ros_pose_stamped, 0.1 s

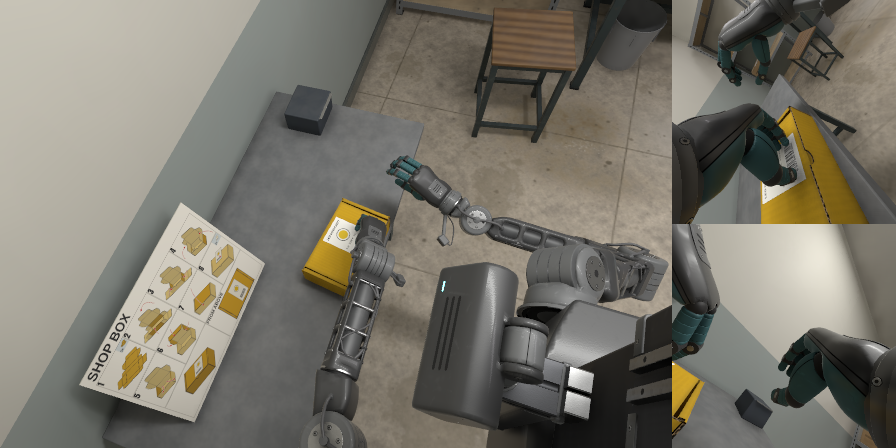R 408 -490 957, 82 -36 -45, 46 -5 89, 30, tips 15 24 125, 21 69 125, 4 69 125, -12 70 122. L 441 -326 883, 41 -6 -91, 3 100 -6, 37, tips 13 -20 125, 21 -72 126, 4 -73 125, -13 -72 122. Base. Camera 261 132 1973, 22 -40 -89, -94 -34 -8
right_pose: {position: {x: 0.4076, y: -0.4898, z: 0.9565}, orientation: {x: 0.679, y: 0.512, z: 0.258, w: 0.459}}
right_gripper: {position: 0.0298}
right_thumb: {thumb_x: 0.0150, thumb_y: 0.0242, thumb_z: 0.1248}
right_index: {index_x: 0.0212, index_y: 0.0692, index_z: 0.1254}
right_middle: {middle_x: 0.0035, middle_y: 0.0689, middle_z: 0.1255}
right_ring: {ring_x: -0.0124, ring_y: 0.0699, ring_z: 0.1215}
left_pose: {position: {x: 0.4409, y: -0.3258, z: 0.8827}, orientation: {x: 0.007, y: 0.978, z: -0.030, w: 0.208}}
left_gripper: {position: 0.0366}
left_thumb: {thumb_x: 0.0135, thumb_y: -0.0205, thumb_z: 0.1246}
left_index: {index_x: 0.0206, index_y: -0.0717, index_z: 0.1256}
left_middle: {middle_x: 0.0038, middle_y: -0.0726, middle_z: 0.1252}
left_ring: {ring_x: -0.0128, ring_y: -0.0724, ring_z: 0.1216}
base: {forward: 0.0000, left: 0.0000, turn_left: 0.000}

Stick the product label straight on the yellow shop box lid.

right_pose: {position: {x: 0.4072, y: -0.4896, z: 0.9561}, orientation: {x: 0.679, y: 0.512, z: 0.258, w: 0.459}}
right_gripper: {position: 0.0301}
right_thumb: {thumb_x: 0.0152, thumb_y: 0.0240, thumb_z: 0.1249}
right_index: {index_x: 0.0212, index_y: 0.0693, index_z: 0.1254}
right_middle: {middle_x: 0.0036, middle_y: 0.0690, middle_z: 0.1255}
right_ring: {ring_x: -0.0124, ring_y: 0.0700, ring_z: 0.1215}
left_pose: {position: {x: 0.4418, y: -0.3248, z: 0.8846}, orientation: {x: 0.007, y: 0.978, z: -0.030, w: 0.207}}
left_gripper: {position: 0.0361}
left_thumb: {thumb_x: 0.0156, thumb_y: -0.0212, thumb_z: 0.1248}
left_index: {index_x: 0.0208, index_y: -0.0718, index_z: 0.1257}
left_middle: {middle_x: 0.0039, middle_y: -0.0730, middle_z: 0.1254}
base: {forward: 0.0001, left: 0.0000, turn_left: 0.000}
